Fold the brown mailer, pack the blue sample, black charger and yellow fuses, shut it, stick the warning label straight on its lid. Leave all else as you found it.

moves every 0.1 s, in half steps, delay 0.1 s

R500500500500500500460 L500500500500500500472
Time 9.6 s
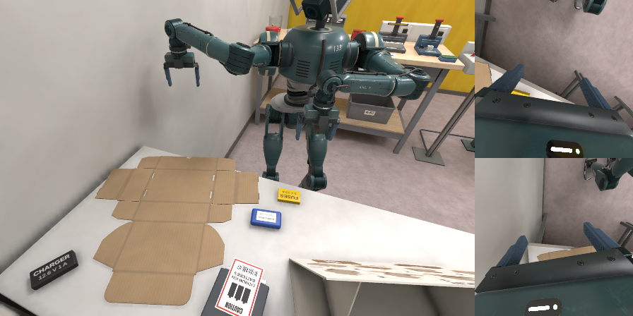C541 R441605486501600500600499498110e500562442 L570629422501600500600499497110e643580433

R510502478500498500460 L510500501500516500500
R524504442500494500460 L525502500500542500500
R535506416500490500500e575492481 L535504499500560500500
R536506410500490500500e581486484 L538504498500566500500
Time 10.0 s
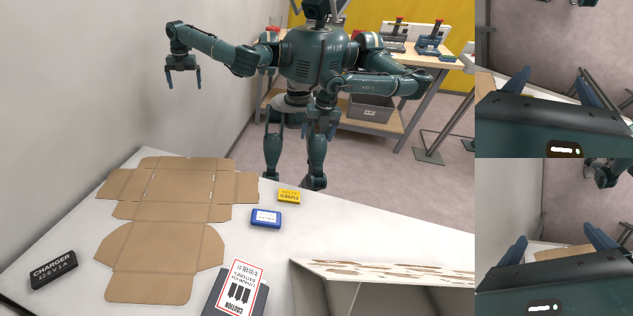C541 R444605479501600500600499501106e504563441 L573629422501600500597499477083e645580433

R536504412500490500460e574502486 L537504500500566500500
R534506412500490500460e567514489 L535504499500564500500
R534508410498492499460 L535504499500564500500
R536506410498492499460 L537502500500564500500
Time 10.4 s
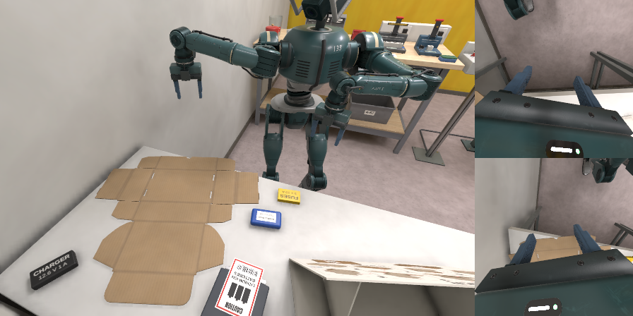C541 R452607459501600501600499508070e520563438 L581630421500600500575499434082e653581434

R538506413498490499460 L537504500500564500500
R536508412498490499460 L537504500500566500500e537496508
R536508412500490500460 L527502499500548500500
R536506412499490502462 L512500501500522500500
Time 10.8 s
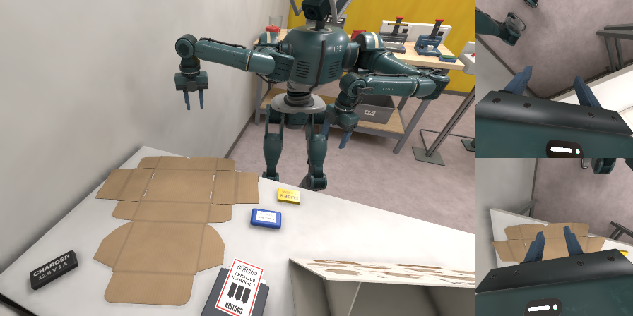C541 R459609441501600500599499515034e532567437 L589631421500600500537500407082e661582436

R526504434e529502501
R512502472498498499500
L498500499
hold
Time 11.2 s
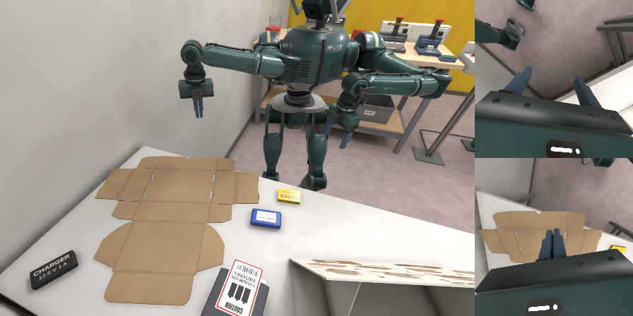C541 R464609430500600500598500519000e537568437 L590631422500600500532500405082e663581436

hold
R498500499
R496498499499500502500
R491496496501502504500
R485496494500504506500e490510497
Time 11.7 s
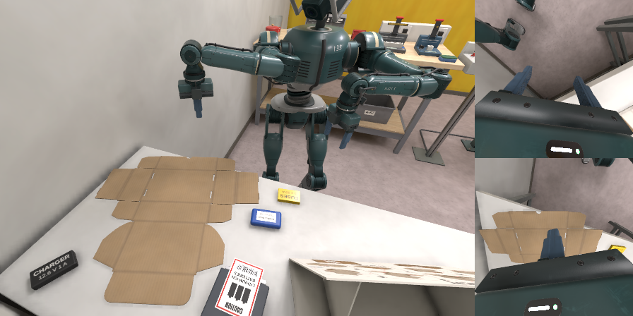C541 R463609430500600500598500519000e537568437 L590631421500600500533500405082e663581436

R479494492500506508500e491522496
R473492491499506510500e489528495
R470490488500506515500e483524495
R467488485500508516500e486532496
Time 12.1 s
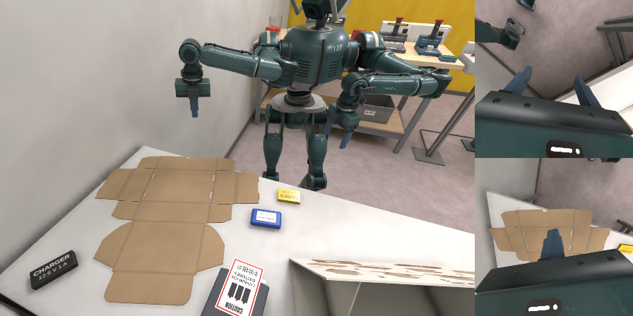C541 R459608428494600500599506515000e535572436 L590631421500600500533500405082e663580436

R463484482499508518500e478534496
R460484479501510521500e476542496
R461486475502508523500e478546498
R462486471502506525500e479548501
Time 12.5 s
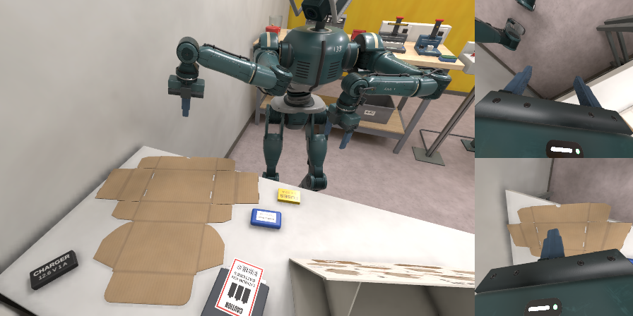C541 R451605424480598501598519509000e531579436 L590631422500600500533500405082e663581436

R465488468504506526500e474556504
R468490463505504528500e472556505
R474500458507502529500e471562509
R479508453509500529500e467568514
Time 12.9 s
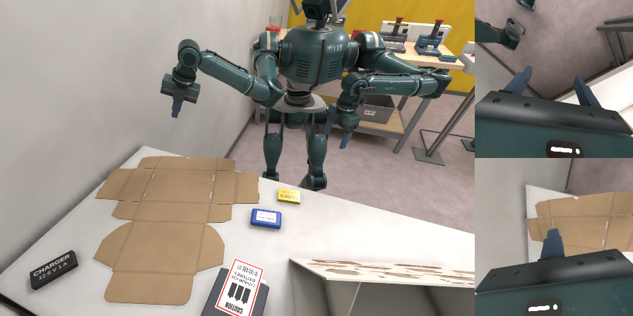C541 R444602417462592506592538506000e525590436 L590631422500600500533500405082e663581436

R486518451511498528500e466570520
R494534451514496526500e467572524
R501552451516494525500e465572530
R506572454521492524500e466574536
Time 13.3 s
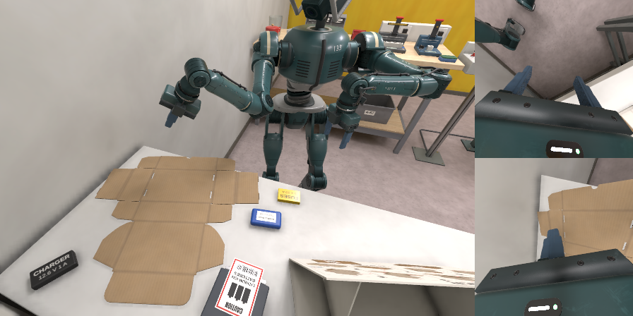C541 R441606407443581513582556511000e518605440 L590631421500600500533500405082e663581436

R510592463523490523500e464574542
R513606474525490521500e465570547
R521592475520490518500e469550539
R532552463509486515500e473524524
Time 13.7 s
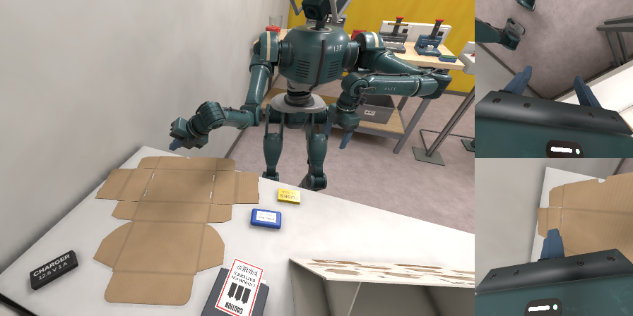C541 R443624399429567522570566526000e510620448 L590631421500600500533500405082e663581436

R546514450499482510500e476502506
R558492439494478500500e480486497
R569466425487470486500e481470485
R582438418484460475500e483456479
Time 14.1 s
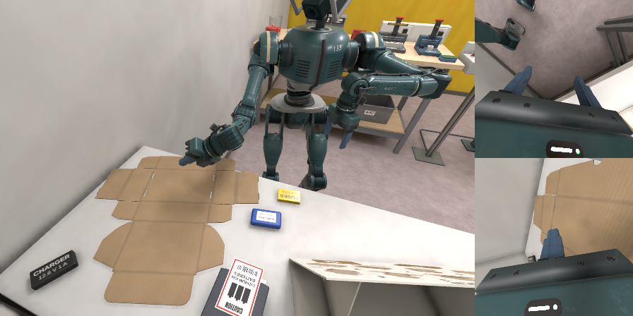C541 R452630389422561514561570536000e505622451 L590631421500600500533500405082e663581436

R590420418483454471500e485450479
R594416427484450473500e481446478
R593416438488448476500e478446482
R594416450491448479500e479444484
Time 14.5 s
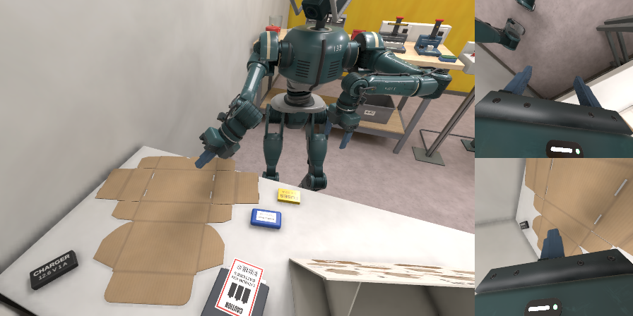C541 R470616373435574484560564548000e501612447 L590631421500600500533500405082e663581436

R595420463492448481500e479444486
R593430475496450484500e475444491
R583452485500458485500e474448495
R560486491504474485500e471452501
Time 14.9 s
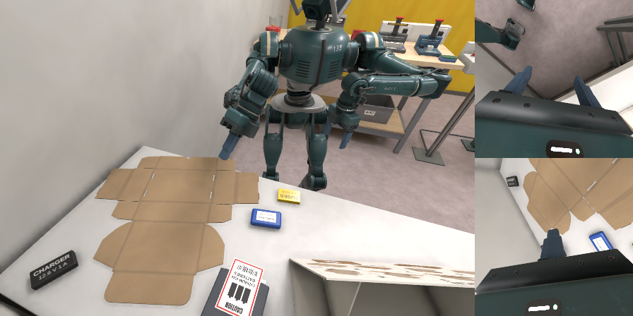C541 R490601364455580460547559566000e496601444 L590631421500600500533500405082e663581436

R536520495508488486500e464460509
R516538500510498484500e464462511 L500500500
R504546509513506483500e465466514
R496548515513512481500e467468514
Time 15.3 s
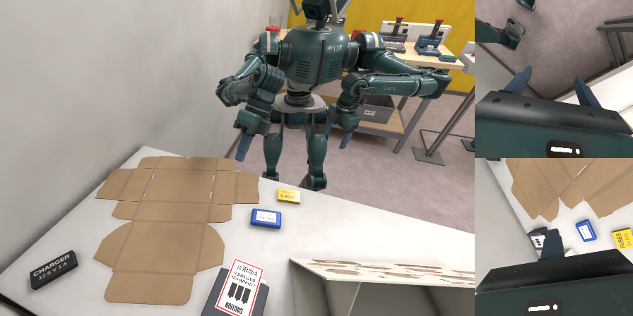C541 R499604364468586461545550574000e490592446 L590631422500600500533500405082e663581436

R486548521513516481500e467470516
R481548526516518479500e468472519
R478546529516520479500e473478516
R476542529513522481500e476480514
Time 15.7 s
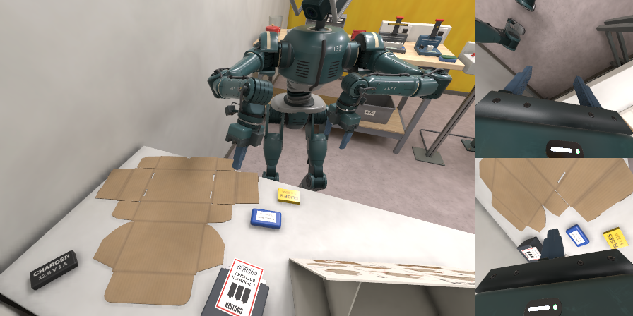C541 R497615368477594474559535573000e483585449 L590631422500600500533500405082e663581436

R473540530513524483500e475482518
R473536530513526483500e477480517
R474530528512526485500e479482515
R474526526510524486500e482486514
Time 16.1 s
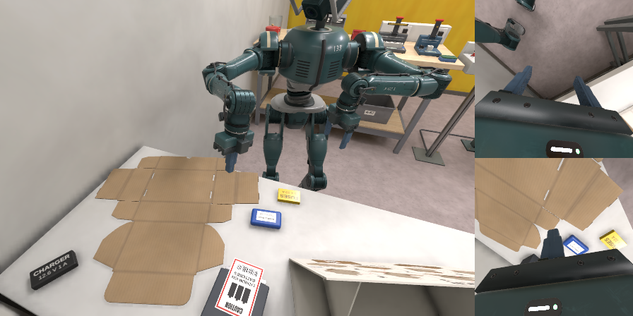C541 R491624375486598487575519564000e477581453 L590631422500600500533500405082e663581436

R477524525508522486500e484488514 Le501496498
R477520523507522487500e482492512 Le501506498
R480516520507520489500e489494511
R485512517506516491500e491492510
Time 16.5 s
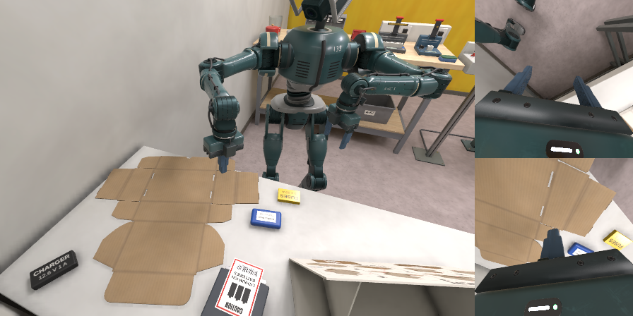C541 R486629380494600496586507550000e474579456 L590631422500600500533500405082e663581436

R488512513504512493500e491496510
R489508510503510495500e494496509
R492504506503508497500e497498505
R497502503e499494502
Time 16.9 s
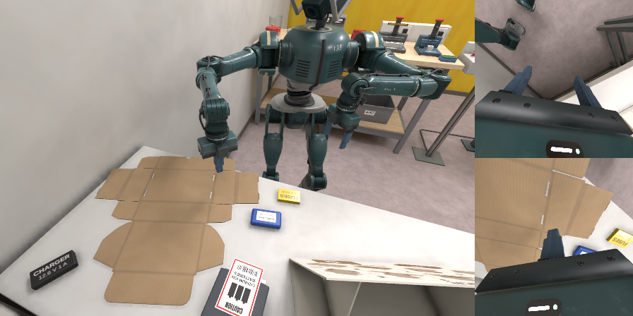C541 R483632383500600499591501541000e472578458 L590631422500600500533500405082e663581436

Re499498502
hold
hold
hold
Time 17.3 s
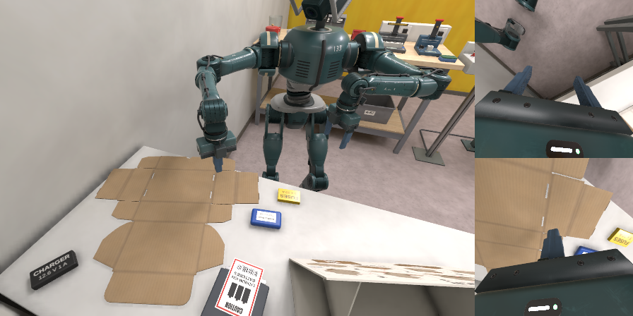C541 R483632383500600500592500539000e472577458 L590631421500600500533500405082e663582436

B501500499
B507499494
B518499486
B530498477
B541496469
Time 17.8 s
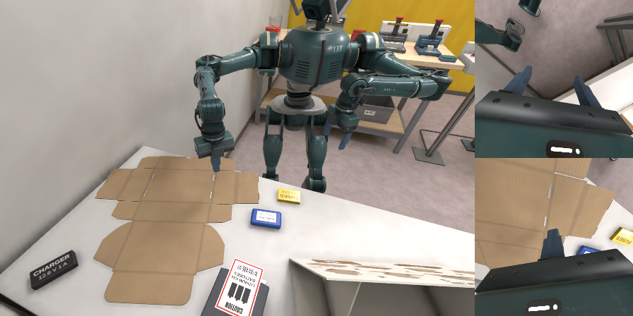C541 R480631383500600500593500538000e470577457 L587630419500600499531499405082e661581432

B549495463
B556494457
B561493453
B565492450
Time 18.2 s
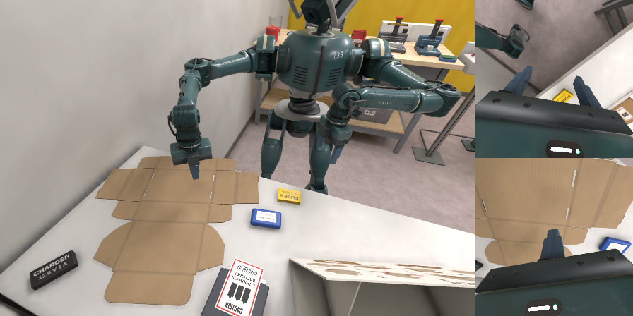C541 R462632374500600500596500528000e461577449 L573631398500600500520500402082e648582404

B566492449
B566492449
B562493451
B557494455
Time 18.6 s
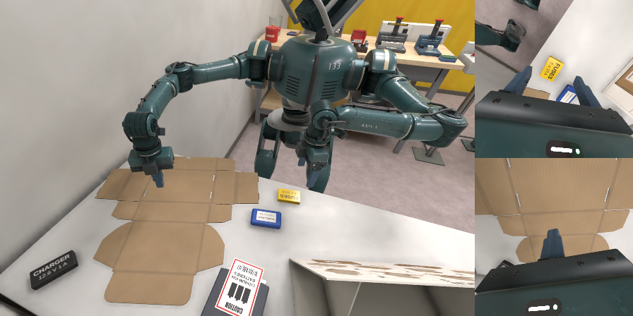C541 R436632366500600500599500513000e446577441 L549631373500600500505500400082e624582367

B550495461
B543496467
B533497474
B522498483
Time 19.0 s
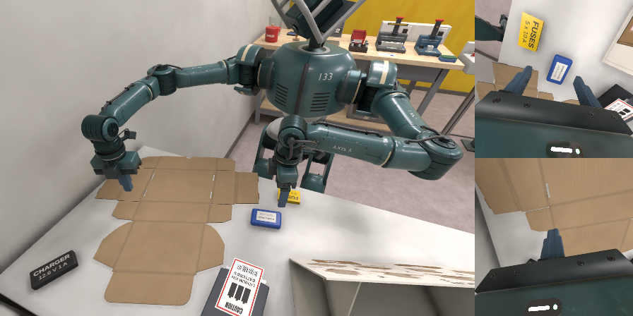C541 R414632363500600500600500501000e434577436 L528631356500600500493500400082e601581341

B510499492
hold
hold
hold
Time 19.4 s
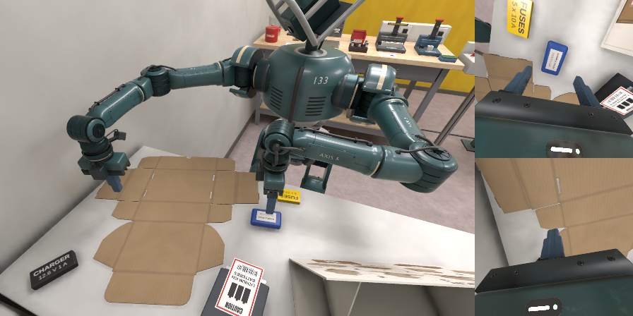C541 R409632362500600500600500497000e430577435 L522631352500600500490500401082e594582335

hold
hold
hold
L496542499500506500500
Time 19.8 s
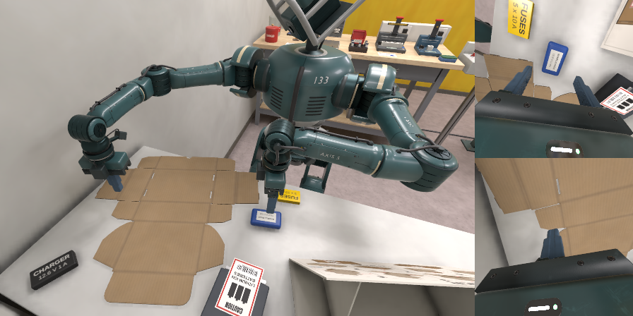C541 R409632363500600500600500498000e430577435 L522631352500600500490500401082e595582335

L492586498500510500500
L492606498500508500500
L494598498500506500500
L498578499
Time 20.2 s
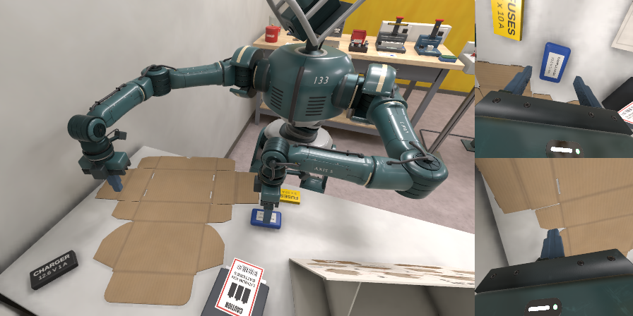C541 R409632362500600500600500497000e430577435 L521645352500600500485500401082e594589336

L500552500
L500526500
hold
hold
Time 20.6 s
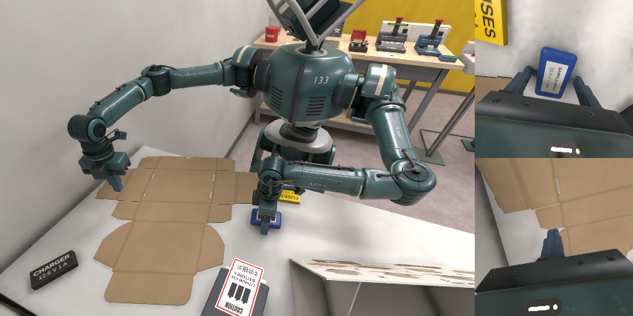C541 R409632362500600500600500497000e430577435 L521657352500600500483500401082e593596337

L500500500500500500460
hold
hold
hold
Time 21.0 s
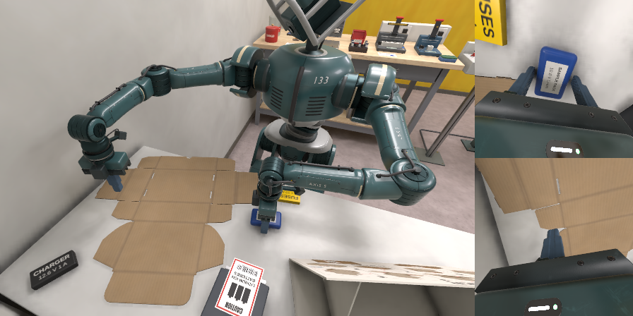C541 R409632362500600500600500497000e430577435 L521658352500600500483500401068e593596337

hold
hold
hold
hold
L512462501500488500500e514476493
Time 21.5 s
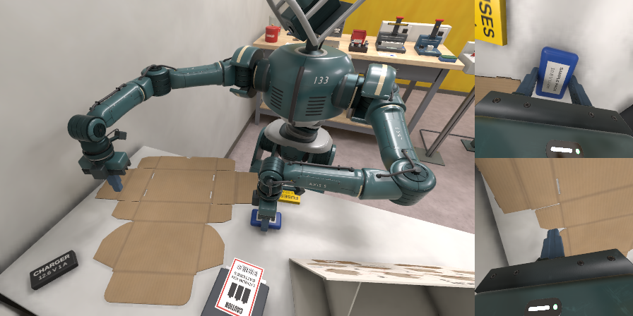C541 R409632363500600500600500498000e430577435 L521658352500600500483500401058e593596337

L527432501500474500500e525464490
L551442501500458500500e550474490
L576476501500446500500e572490494
L589494501500440500500
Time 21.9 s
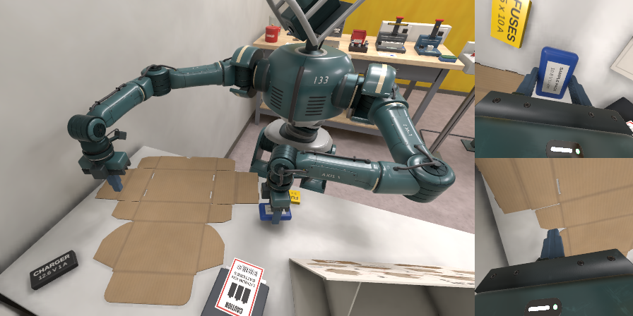C541 R409632363500600500600500497000e430577435 L529648352500600500507500400057e599591335

L590498503501438498500
L590500503502436499500
L590500503502436501500
L588500503500438500500
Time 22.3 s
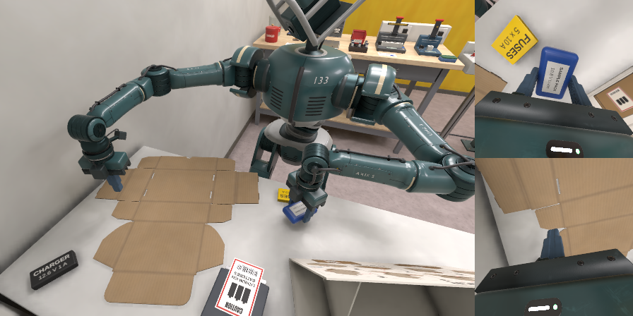C541 R409632363500600500600500497000e430577435 L548647353500600500551500414057e619591336

L588502503501440498500
L584514502501446498500
L576528501501454498500
L548544500500474500500
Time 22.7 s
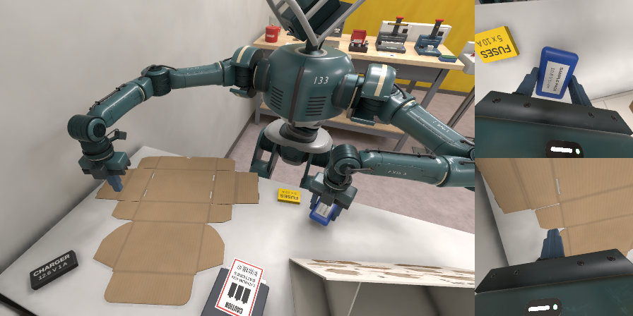C541 R409632363500600500600500497000e430577435 L567650354500600500582500443057e639591342

L516550500500492500500e516510510
L502532501
L498510499500500500513
hold
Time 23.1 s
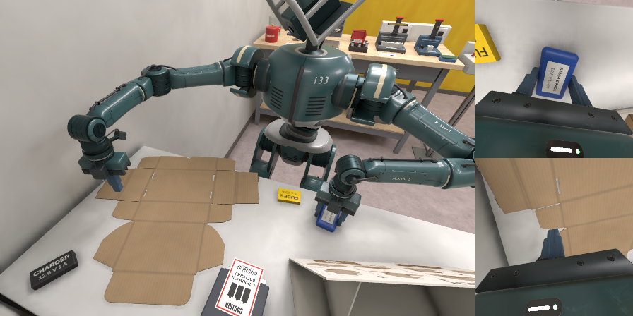C541 R409632362500600500600500497000e430577435 L570657354500600500586500449057e644593346

hold
hold
hold
hold
L498456499
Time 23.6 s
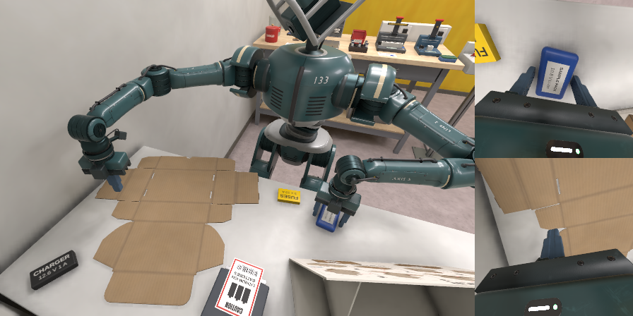C541 R409632363500600500600500497000e430577435 L570657354500600500586500449070e644593346

L487418501500500500460
L457424505500496500460
L425454509502490499460
L402478509502486499460
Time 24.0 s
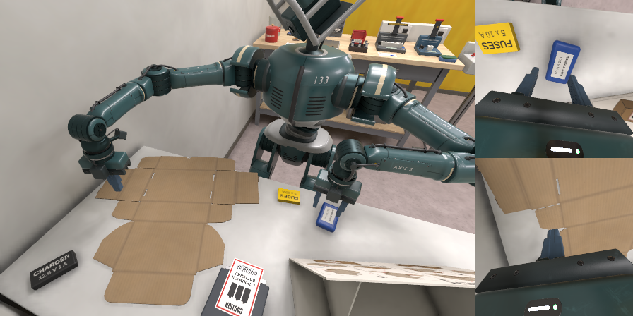C541 R409632363500600500600500497000e430577435 L564644354500600500587500451054e641589343

L396494510500482500460e385500466
L396500510500480500460
L396502510500480500500
L394502509499480502500
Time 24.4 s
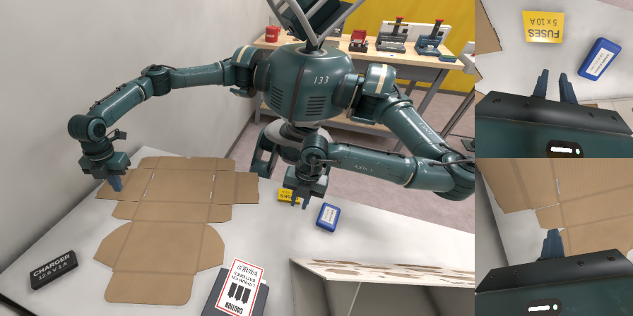C541 R409632363500600500600500497000e430577435 L542643356501600500593499464018e617590336

L394502509499480502500
L396500510499480502500
L396500510499480502500
L395502507499480502500
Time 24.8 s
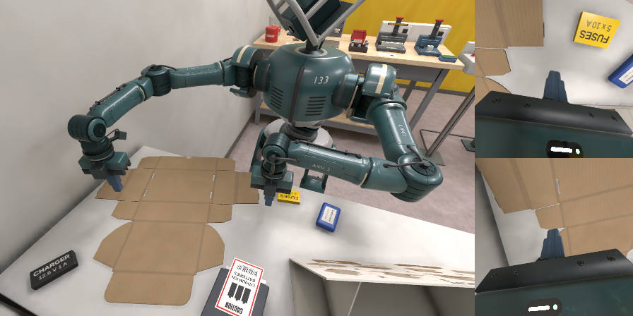C541 R409632362500600500600500497000e430577435 L520643358501600500598499478000e594591336

R500506500 L395502507499480502500
R498536501 L397502508499480502500e408492536
R495570505 L399506508499482502500
R494586507500502500500 L412530506499488502500
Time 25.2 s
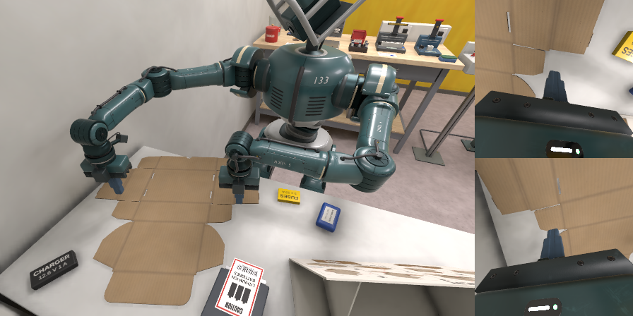C541 R409637363500600500600500498000e430579435 L497643360501600500600499493000e573591342

R495584505 L431552504
R495570505 L463562500
R497552503 L486556498
R499526502 L499534498
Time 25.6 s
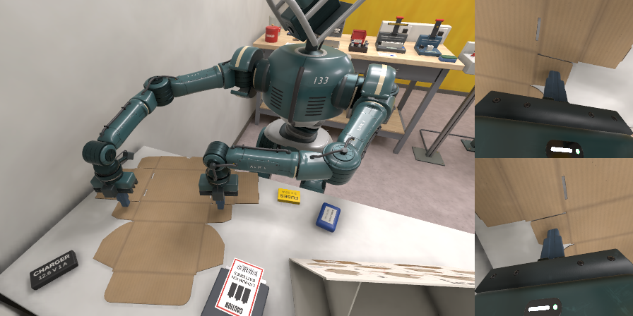C541 R407654364500600500600500496000e430586434 L485654361500600500600500497000e559594351

L501512498
L502502499500500500500
R500500500
R500502500 L501502498
R500510500 L501510498
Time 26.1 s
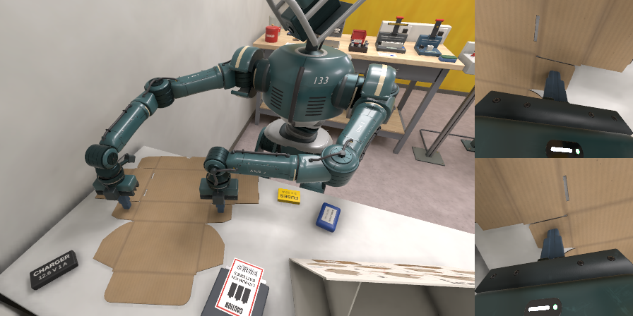C541 R407656364500600500600500497000e431588434 L485657361500600500600500496000e559597352

R500516500 L500516500
R500514500 L500516500
R498514499 L500514500
R500512500 L500512500
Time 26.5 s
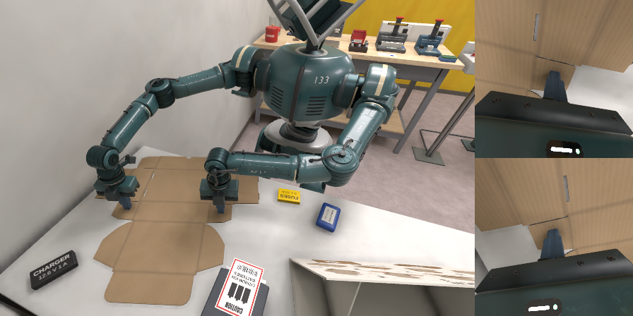C541 R407657364500600500600500497000e431589434 L485657360500600500600500496000e559597352

L500510500
R498510501500506500500 L496508491501504498500
R495508505500510500500 L495508480500510500500
R494508507500514500500 L492506467500514500500
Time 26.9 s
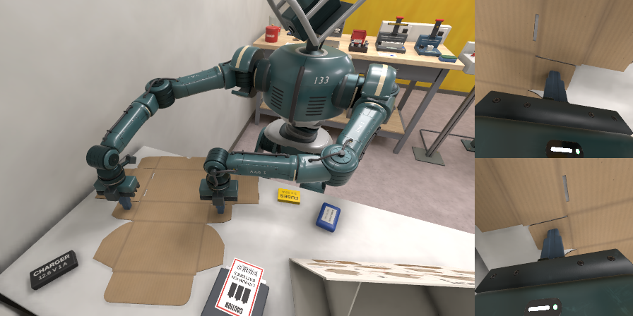C541 R407657364500600499600500494000e431589434 L485657360500600500600500494000e559597352

R496510507501516498500 L494506459500514500500
R500510508502516499500 L495508457500516500500
R504510509502518501500 L497508456500518500500
R506510508502518501500 L498508454500518500500
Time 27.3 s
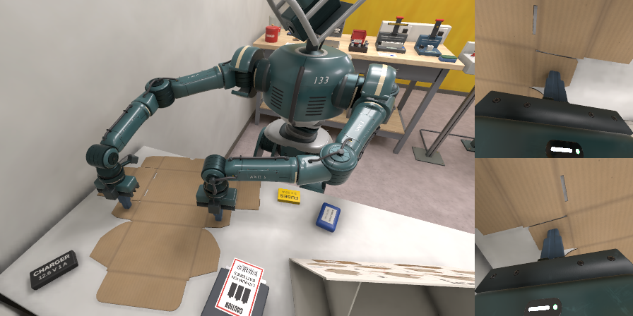C541 R407657365500600500599500483000e430589435 L484657352500600500598500483000e558596353

R511510507501518498500 L500506454500518500500
R515510506501518498500 L502506453500516500500
R518510503502518499500 L504506453498516499500
R523510500502516499500 L506506454498516499500
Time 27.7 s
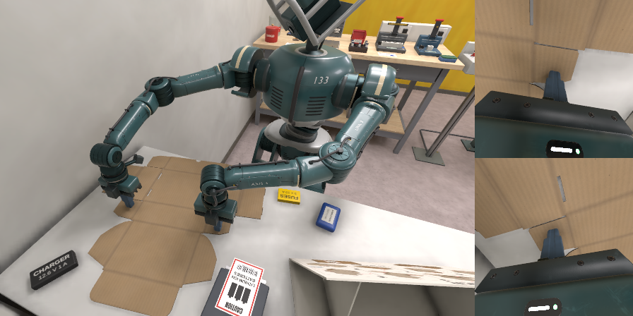C541 R409657366500600499595500470000e430589438 L484657343500600500596500470000e558596353

R525510498500514500500 L505506456499514502500
R526510496500512500500 L509506459499512502500
R526510495501512498500 L512506464500512500500
R527508493501510498500 L513506468500510500500
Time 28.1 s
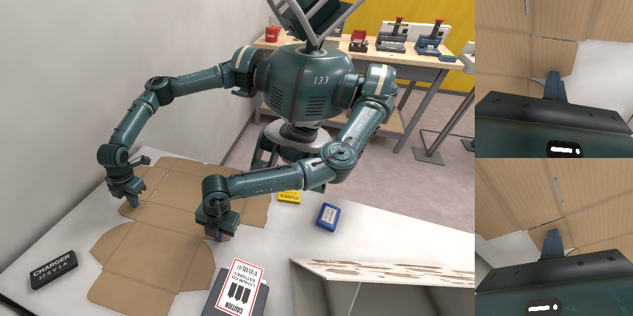C541 R413657366499600500592501460000e429589439 L485657335500600500592501460000e558595353

R527508493501508498500 L513506473498508499500
R524508494 L516506479
R522508495501502498500 L516506486500502500500
R515508498501502498500
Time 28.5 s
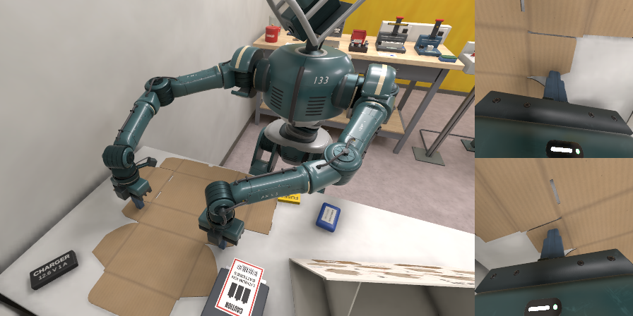C541 R418657365499600500590500456000e429589438 L488657330500600500590500456000e560595351

R509508498
L501506498
hold
L501502502
L507490520501492498500
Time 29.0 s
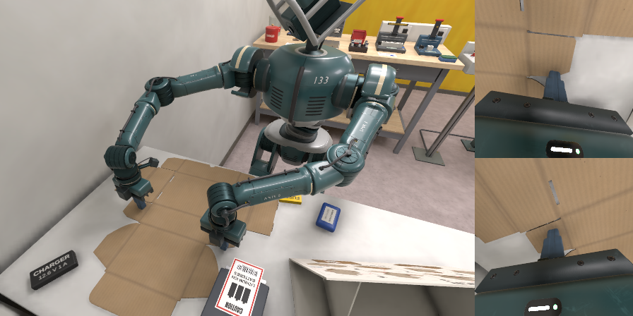C541 R419657365500600500589500455000e429589438 L489657329499600500590501456000e561595350

L512480542501486498500
L515492554500482500500
L515514552500482500500
L510518534501488498500
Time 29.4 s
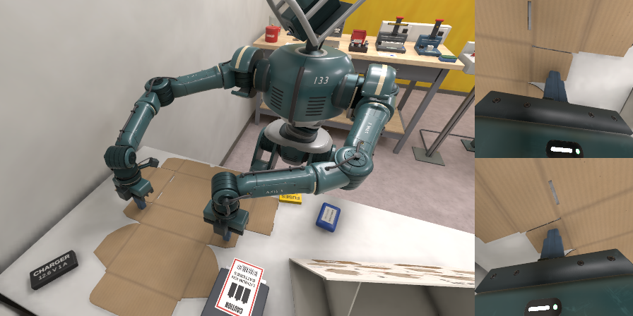C541 R419657365500600500589500455000e429589438 L492655337500600500593500464000e566596347

hold
hold
hold
R502510501 L500506500
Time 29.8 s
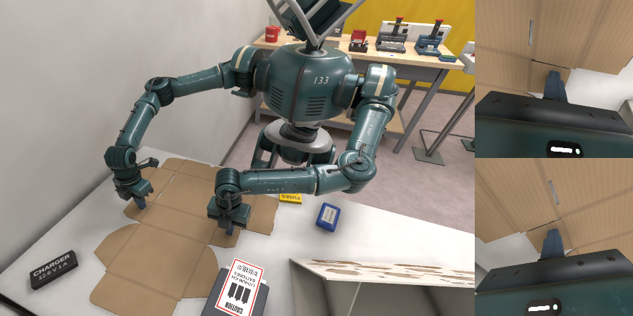C541 R419657365500600500589500455000e429589438 L493657341501600500595499469000e567597347

R502512501 L500512500
L500516500
hold
L499514498
R504514501 L498512491500504500500
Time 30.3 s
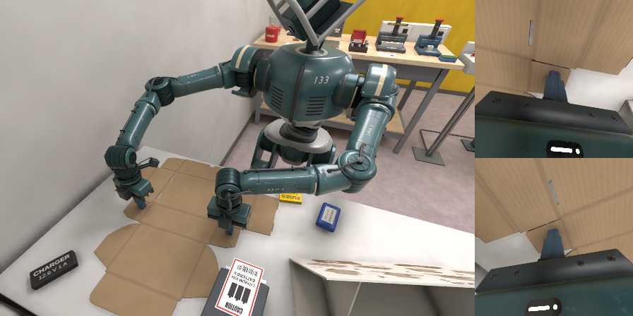C541 R419657365500600499589500455000e429589438 L493657341500600499595500469000e567597347

R506514500 L496512482500506500500
R508514500 L496512474500508500500
R508514500 L495512472500508500500
R508514500 L496512470500508500500
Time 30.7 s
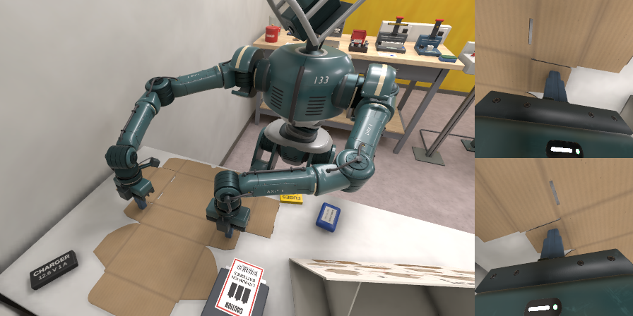C541 R420657365499600499589500455000e429589438 L492657338500600500593500464000e566597347

R508514500 L496512468500508500500
R510514501 L497512466500508500500
L498512468500508500500
R508512500 L499512473498508499500
